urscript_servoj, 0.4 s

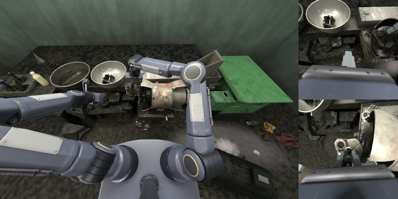R joints -14 64 39 65 133 -67 47, 541 125 287, 7 23 -97, 15 -96 -21, 23. L joints 64 11 41 127 33 4 104, 452 325 296, 66 -12 -74, -18 -98 1, 0. Torso joints 412. Base. Head 0 56. Camera 45 2 849, 56 0 -83, 0 -100 0
servoj([-0.2381, 1.1230, 0.6781, 1.1281, 2.3186, -1.1639, 0.8250]) # right
rq_move(201) # right
servoj([1.1105, 0.1944, 0.7180, 2.2133, 0.5804, 0.0657, 1.8167]) # left
rq_move(255) # left
set_torso([0.412])
set_base([0.000, 0.000, 0.0000])
set_head([0.0008, 0.9765])

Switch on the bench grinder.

servoj([-0.2354, 1.1181, 0.6850, 1.1323, 2.3064, -1.1701, 0.7774]) # right
rq_move(255) # right
servoj([1.1120, 0.1951, 0.7199, 2.2142, 0.5808, 0.0641, 1.8159]) # left
